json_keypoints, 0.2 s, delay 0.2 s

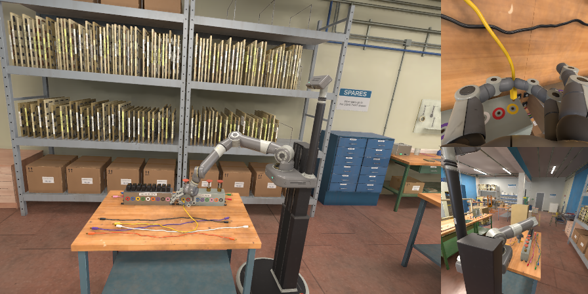R 762 -54 59, 37 -5 -93, 93 -3 37, 0, tips 0 -13 159, 30 92 177, 0 8 162, -30 92 177. Base. Camera 830 1587 925, -18 -95 -24, -98 16 8
{"arm": {"points": [716.9, -48.2, 170.3, 752.3, -54.2, 55.4, 770.9, -54.8, 62.9], "thumb": [0.0, -13.3, 158.9], "index": [30.3, 92.3, 177.1], "middle": [0.0, 7.6, 162.0], "ring": [-30.3, 92.3, 177.1]}, "base": [0.0, 0.0, 0.000]}

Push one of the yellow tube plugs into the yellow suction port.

{"arm": {"points": [718.4, -56.1, 169.0, 753.6, -63.9, 54.1, 772.1, -64.8, 61.5], "thumb": [0.0, -5.1, 153.7], "index": [30.3, 93.7, 176.2], "middle": [0.0, -6.4, 152.8], "ring": [-30.3, 93.7, 176.2]}}
